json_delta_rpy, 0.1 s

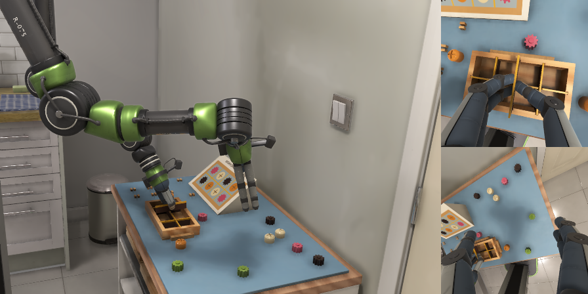R 628 -205 249, 25 23 -94, 0 -97 -24, 126, tips 0 -75 146, 12 74 147, -12 74 147. L 450 63 67, 35 26 -90, 36 -93 -13, 0, tips 0 7 143, 12 -6 146, -12 -6 146. Base. Camera 441 -1228 683, 11 94 -31, 99 -10 5

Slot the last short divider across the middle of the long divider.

{"left": {"position": {"x": -0.4, "y": 0.0, "z": -2.7}}}
